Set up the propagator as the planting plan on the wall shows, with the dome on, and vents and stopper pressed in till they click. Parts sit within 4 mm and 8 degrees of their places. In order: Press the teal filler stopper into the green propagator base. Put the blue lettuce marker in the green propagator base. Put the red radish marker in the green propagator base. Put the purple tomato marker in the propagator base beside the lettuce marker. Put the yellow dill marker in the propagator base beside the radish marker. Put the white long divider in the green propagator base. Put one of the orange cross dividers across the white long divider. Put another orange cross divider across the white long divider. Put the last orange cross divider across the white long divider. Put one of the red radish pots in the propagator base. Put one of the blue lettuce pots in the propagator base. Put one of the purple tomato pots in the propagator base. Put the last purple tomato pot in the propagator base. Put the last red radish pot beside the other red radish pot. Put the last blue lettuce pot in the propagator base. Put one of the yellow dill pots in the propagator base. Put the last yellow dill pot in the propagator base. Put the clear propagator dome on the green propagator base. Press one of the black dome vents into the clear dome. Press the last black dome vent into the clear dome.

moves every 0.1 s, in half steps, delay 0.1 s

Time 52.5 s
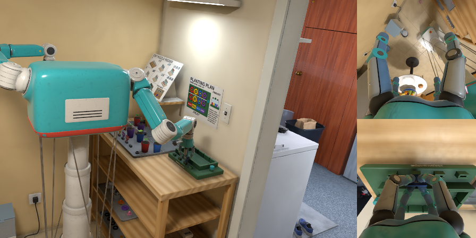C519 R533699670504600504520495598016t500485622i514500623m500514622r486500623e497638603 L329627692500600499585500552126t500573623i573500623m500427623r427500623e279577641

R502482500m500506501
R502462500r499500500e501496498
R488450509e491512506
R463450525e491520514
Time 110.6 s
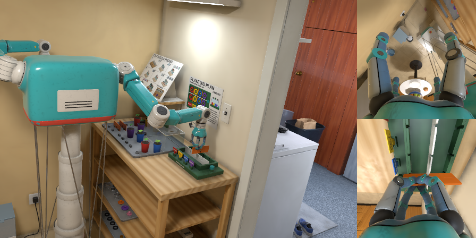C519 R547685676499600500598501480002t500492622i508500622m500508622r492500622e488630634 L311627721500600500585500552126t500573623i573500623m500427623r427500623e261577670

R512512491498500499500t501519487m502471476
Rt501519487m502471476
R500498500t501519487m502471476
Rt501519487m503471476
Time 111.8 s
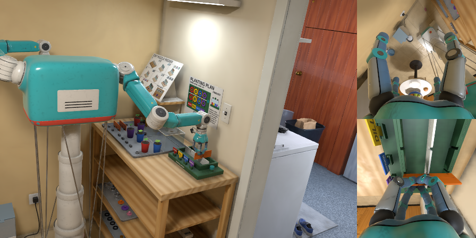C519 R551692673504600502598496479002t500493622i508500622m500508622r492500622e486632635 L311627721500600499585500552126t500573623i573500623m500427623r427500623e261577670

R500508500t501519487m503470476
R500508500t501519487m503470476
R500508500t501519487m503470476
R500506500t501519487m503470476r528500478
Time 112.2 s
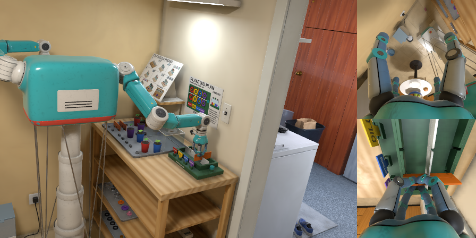C519 R551694674504600502598496479002t500492622i508500622m500508622r492500622e486633635 L311627721500600499585500552126t500573623i573500623m500427623r427500623e261577670

R502508501t501519487i475500482m503470476
R502510501t501519487m503470476
R503512503t501519487m503471476
R502496501t501519487m503471476
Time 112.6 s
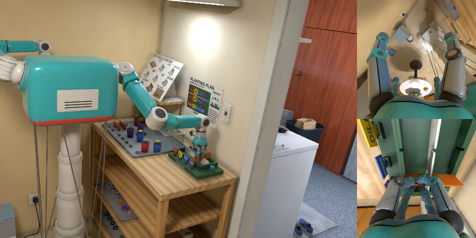C519 R551696673505600502598496479002t500492622i508500622m500508622r492500622e486634636 L311627721500600500585500552126t500573623i573500623m500427623r427500623e261577670

Rt501519486m503471475
Rt501519486m503471475
Rt501519486i474500480m503471475
Rt501519486m503471475
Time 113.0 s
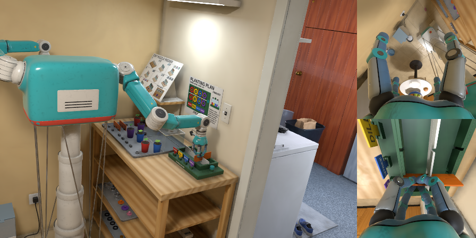C519 R551695673505600502598496479002t500492622i508500622m500508622r492500622e486634636 L311627721500600500585500552126t500573623i573500623m500427623r427500623e261577670

Rt501519486i475500481m504471475
R502494501t501519487i475500482m504470475
R502482501t501519487m504470475
R500472502t501519486m504470475
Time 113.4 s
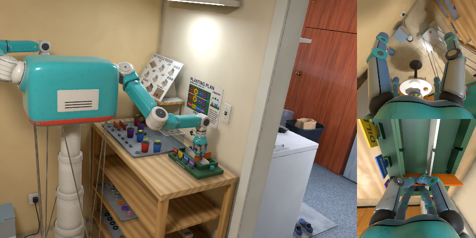C519 R552695674505600502598496479002t500492622i508500622m500508622r492500622e486634636 L311627721500600500585500552126t500573623i573500623m500427623r427500623e261577670

R500468500t501519487i474500481m504471475
R500474498t501519487i474500480m504470475
R500486498t501519486i475500481m504470475
Rt501519486m504470475
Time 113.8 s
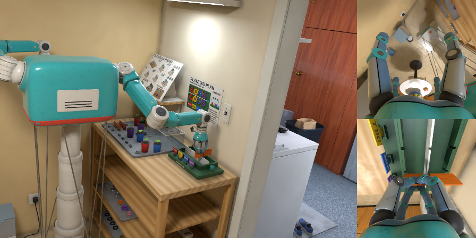C519 R552689674505600502598496479002t500492622i508500622m500508622r492500622e487632634 L311627721500600500585500552126t500573623i573500623m500427623r427500623e261577670

Rt501519486m504470475
Rt502519487m504470475
Rt502519487m504470475
Rt502519487m504470475
Rt502519487m504470475r527500479
R500498502t502519487m504470475
Rt502519487m504470475
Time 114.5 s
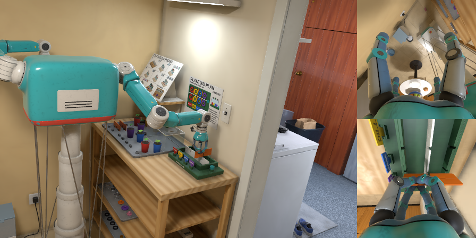C519 R551689674504600502598496479002t500492622i508500622m500508622r492500622e487632634 L311627721500600499585500552126t500573623i573500623m500427623r427500623e261577670

Rt502519487m504470475
Rt502519487m504470475
Rt502519487m504470475
R500500498499500504500t502519487m504470475
R499502496497500507500t502519486m504470474
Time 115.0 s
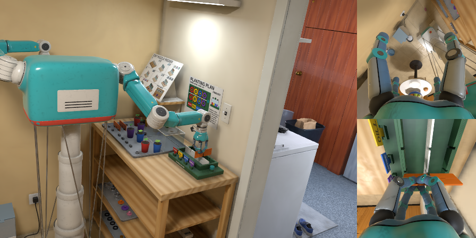C519 R551689674504600502598496479002t500492622i508500622m500508622r492500622e487632634 L311627721500600499585500552126t500573623i573500623m500427623r427500623e261577670

R499504496497500505500t502519486m504470474
R500508498499500502500t502519486m504470474
R500508500t502519486m504470474
R500508500t502519486m504470474
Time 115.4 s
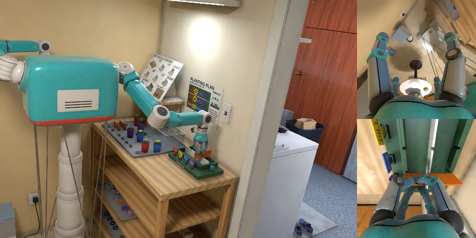C519 R551691673501600500598499479002t500492622i508500622m500508622r492500622e488631636 L311627721500600499585500552126t500573623i573500623m500427623r427500623e261577670

R502510500t502519487m504470475
R500510500t502519487m504470475
R500510500t502519486m505470474
R500508500t502519486m505470474
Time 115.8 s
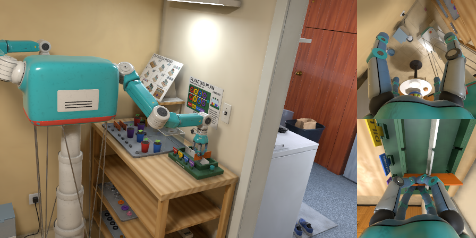C519 R551693673501600500598499479002t500492622i508500622m500508622r492500622e488632636 L311627721500600499585500552126t500573623i573500623m500427623r427500623e261577670

R502506500t502519487i475500482m505470475
R500510500t502519487i474500481m505470475
R500510500t502519487i475500482m505470475
R500508500t502519486m505470474
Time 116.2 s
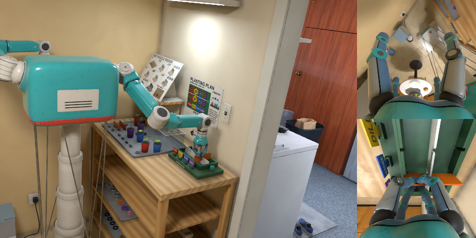C519 R551696673501600500598499479002t500492622i508500622m500508622r492500622e488633637 L311627721500600499585500552126t500573623i573500623m500427623r427500623e261577670

R500508500t502519486m505470474
R500510500t502519487m505470474r526500480
R500510500t502519487m505470475
R500510500t502519487i475500481m505470474
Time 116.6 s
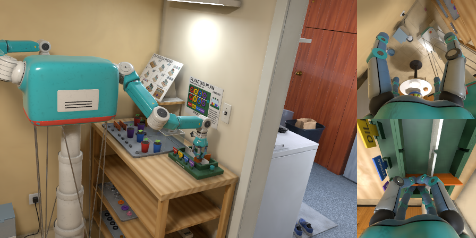C519 R551698673501600500598499479002t500492622i508500622m500508622r492500622e488634638 L311627721500600499585500552126t500573623i573500623m500427623r427500623e261577670

R500508500t502519487m505470474
R500508500t502519487m505470474
R500510500t502519487i475500482m505470474
R500508500t502519487m505470474
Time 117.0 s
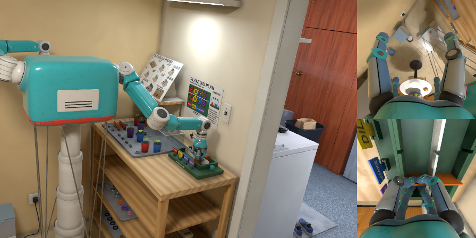C519 R551700673501600500598499479002t500492622i508500622m500508622r492500622e487635639 L311627721500600500585500552126t500573623i573500623m500427623r427500623e261577670

R500498500t502519487i476500483m505470474
Rt502519487m505470474
Rt502519487i475500482m505470474
Rt502519487i476500483m505470474
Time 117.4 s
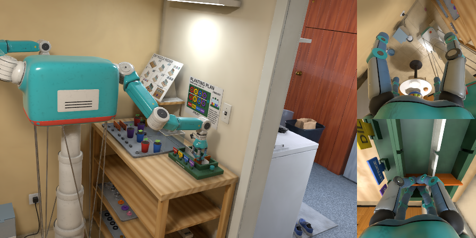C519 R552701674501600500598499479002t500492622i508500622m500508622r492500622e487635639 L311627721500600499585500552126t500573623i573500623m500427623r427500623e261577670

Rt502519486i475500482m505470474
Rt502519486m505470474
Rt502516490i479500486m503474480r522500485
R500500500t501506497i492500496m502489494r509500495
Rt500499500i501500500m500501500r499500500
Rt500498500i502500500m500502500r498500500
Rt500497500i503500500m500503500r497500500
R500500500t500496500i504500500m500503500r497500500
Rt500488500i513500500m500512500r488500500
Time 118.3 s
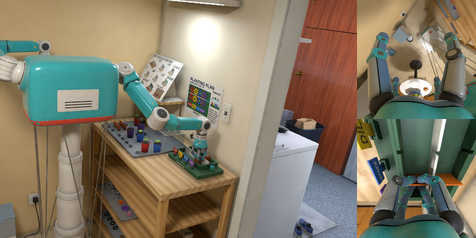C519 R552701674501600500598499479009t500489623i511500622m500511623r489500623e487635639 L311627721500600500585500552126t500573623i573500623m500427623r427500623e261577670

R500496500t500487500i513500500m500514500r487500500
R500492500t500492500i509500500m500510500r491500500
R501474498i504500501m500504500
R498456500i502500501
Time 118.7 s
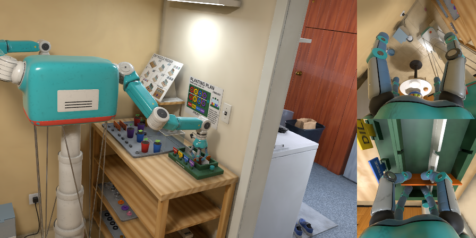C519 R551700674501600500598499479032t500477623i522500622m500523623r478500623e487635639 L311627721500600499585500552126t500573623i573500623m500427623r427500623e261577670

R477446518500496500500m500499501
R451446536500492500500
R432454551500484500500
R422464560500476502500
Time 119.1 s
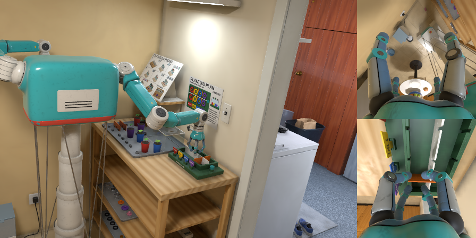C519 R544689679501600500599499484032t500477623i523500623m500523623r477500623e486633635 L311627721500600499585500552126t500573623i573500623m500427623r427500623e261577670

R418472563500472502500
R419476564500472502500
R419478564500472502500
R417480567500470502500
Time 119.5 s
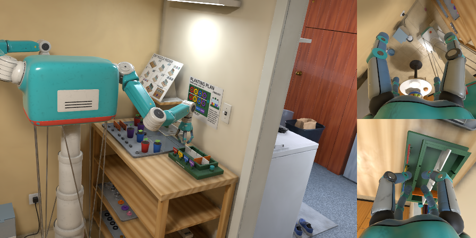C519 R526683693501600500600499504031t500477623i523500623m500522624r477500623e483634633 L311627721500600499585500552126t500573623i573500623m500427623r427500623e261577670

R417484567500470502500
R419486566500470502500
R420488568500472502500
R420490570500472500500
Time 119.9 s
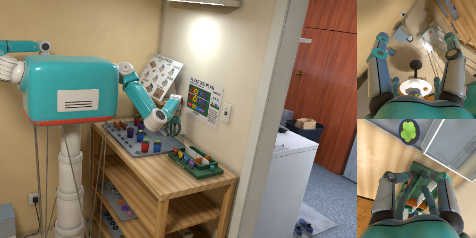C519 R508680707500600500596500527031t500477623i523500623m500522624r477500623e484637637 L311627721500600500585500552126t500573623i573500623m500427623r427500623e261577670

R421492572500470500500e530504550
R420494570500470502500e544488555
R420498570500470502500e548484565
R420500572500470502500e549482579
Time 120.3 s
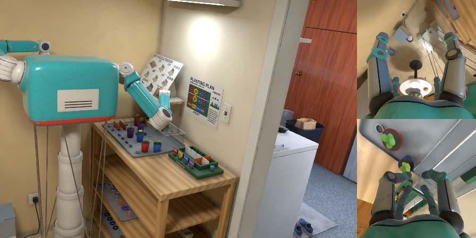C519 R490679722501600500588500548031t500477623i523500623m500522624r477500623e491638648 L311627721500600500585500552126t500573623i573500623m500427623r427500623e261577670

R420500572500472502500e546480590
R420502572500472502500e536482600
R423504574500470502500e528480610
R425504573500470502500e512490612
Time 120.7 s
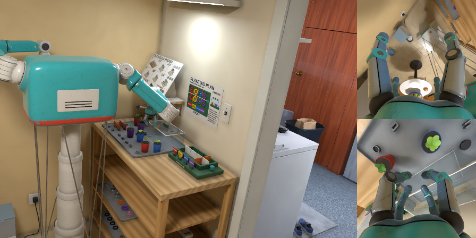C519 R473680738500600500575500566031t500477623i523500623m500522624r477500623e500634668 L311627721500600500585500552126t500573623i573500623m500427623r427500623e261577670

R423504574500470502500
R423506574500470502500
R423508574500470502500
R422508572500470500500
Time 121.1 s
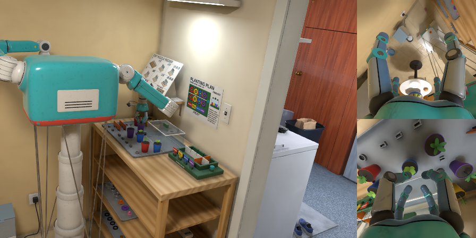C519 R456681755500600500559500581031t500477623i523500623m500522624r477500623e499635693 L311627721500600500585500552126t500573623i573500623m500427623r427500623e261577670

R420508570500470500500
R420508570500470502500
R420510570500470502500
R420512568502472501500
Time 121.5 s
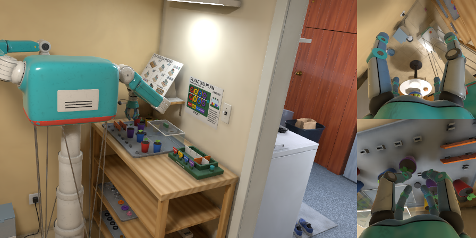C519 R439684771500600499539501592031t500477623i523500623m500522624r477500623e488638714 L311627721500600500585500552126t500573623i573500623m500427623r427500623e261577670

R420516568502474501500
R423518564500480500500
R438522552500488500500
R455526535
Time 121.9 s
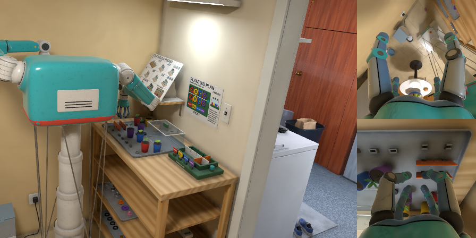C519 R422688785500600499523501597031t500477623i523500623m500522624r477500623e472640730 L311627721500600500585500552126t500573623i573500623m500427623r427500623e261577670

R477518516
R495506503
hold
R501498498
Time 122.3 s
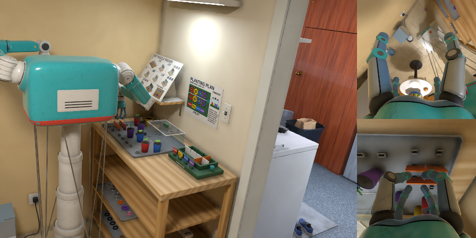C519 R418691789500600499522501597031t500477623i523500623m500522624r477500623e465641734 L311627721500600499585500552126t500573623i573500623m500427623r427500623e261577670

R500498498t500502500i497500500m500496499r503500500
R501514498t500504500i496500500m500494499r504500500
R501532498i495500500r504500500
R501544498502502500500t500504500i495500500m500495500r504500500
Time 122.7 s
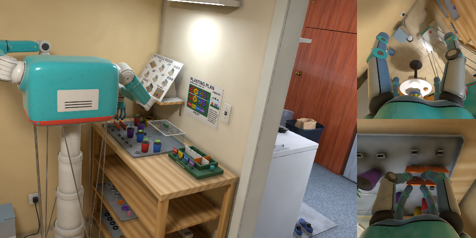C519 R418694789500600500523500597025t500480623i520500623m500519623r480500623e465642733 L311627721500600499585500552126t500573623i573500623m500427623r427500623e261577670

R501548498t500504500i495500500m500496500r504500500
R500544498t500504500i495500500m500496500r505500500
R500534498t500504500i495500500m500495500r505500500
R500518498t500504500i495500500r505500500
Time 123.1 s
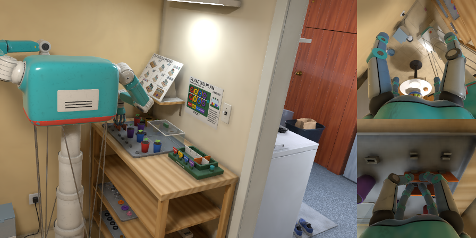C519 R418704789500600500523500597016t500485623i515500623m500514623r484500623e462645732 L311627721500600499585500552126t500573623i573500623m500427623r427500623e261577670

R501504498t500504500i495500500m500495500r505500500
Rt500504500i495500500m500495500r505500500
Rt500504500i494500500m500497500r505500500
Rt500499500i500500499m500500499r506500499
Rt500506496i488500493m500488493r511500494
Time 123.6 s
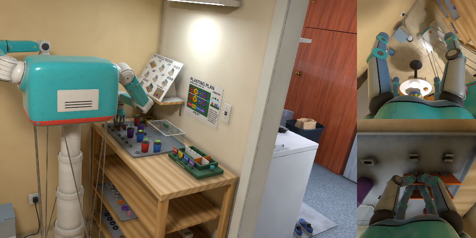C519 R418706789500600500523500597008t500489623i511500624m500510624r489500624e462645731 L311627721500600499585500552126t500573623i573500623m500427623r427500623e261577670

R502486500t500514491i477500484m500477485r521500485
R502462500t500521485i469500475m500469476r529500476
R511436495500504500500t500520487i470500477m500471478r527500478
R531420484500510500500
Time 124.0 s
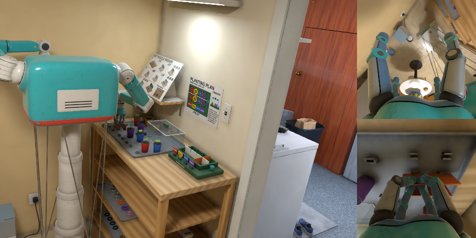C519 R418702789500600500523500597003t500491621i509500623m500508622r492500622e463644731 L311627721500600499585500552126t500573623i573500623m500427623r427500623e261577670

R555418473500516500500t500518488
R571426463500524500500
R581436452498530500500
R586446445498530500500e585460451
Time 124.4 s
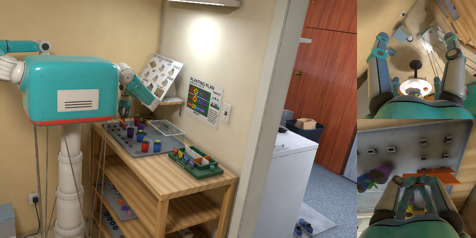C519 R428686783500600501535499594003t500492621i509500623m500508622r492500622e475640728 L311627721500600499585500552126t500573623i573500623m500427623r427500623e261577670

R584456437500530500500e587454442
R582464429500532500500e583452433
R578472422498532500500e579448424
R575476418498530499500
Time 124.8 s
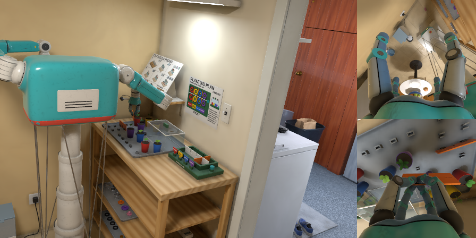C519 R446676770500600500555500583003t500492621i508500623m500508622r492500622e493631714 L311627721500600499585500552126t500573623i573500623m500427623r427500623e261577670

R575480417500530498500
R574486415500532500500
R574490415500532500500
R577492416500532498500
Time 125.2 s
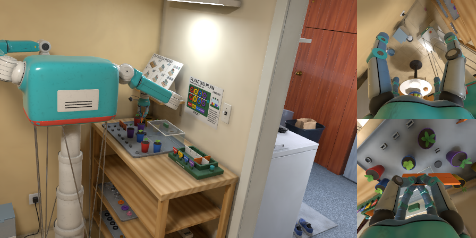C519 R462672752500600500573500568003t500492621i508500623m500508622r492500622e505624693 L311627721500600499585500552126t500573623i573500623m500427623r427500623e261577670

R577492418498530499500
R580494421498530499500e493498383
R582496423500530498500
R585498426500530500500
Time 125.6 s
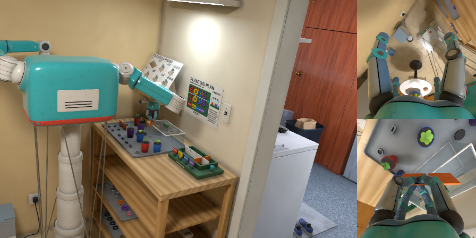C519 R479671734500600500587500550003t500492621i508500623m500508622r492500622e507621667 L311627721500600499585500552126t500573623i573500623m500427623r427500623e261577670

R589498432500530500500e474492408
R591498433500532498500e463510422
R592502435498532499500e462516435
R592506437498530499500e461522450
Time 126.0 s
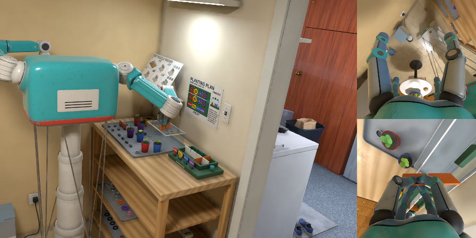C519 R498671719500600500596500528003t500492621i508500623m500508622r492500622e501621646 L311627721500600499585500552126t500573623i573500623m500427623r427500623e261577670

R592508437500530498500e464524461
R590512438500530500500e472514470
R590518436500530500500i471500476m501472477e479512480
R588524436500530498500m501472477e479520491
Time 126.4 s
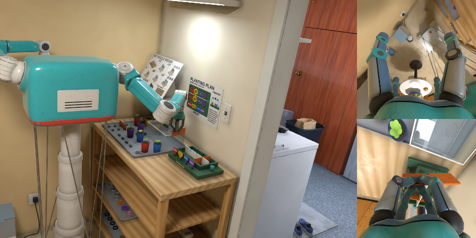C519 R516673707500600500600500508003t500492621i508500623m500508622r492500622e494625637 L311627721500600499585500552126t500573623i573500623m500427623r427500623e261577670

R583532435498530499500m501472477e485518495
R579538434498526499500m501472477e492512500
R569544443500518498500m501472477e490524509
R548548458m501472477e489528513
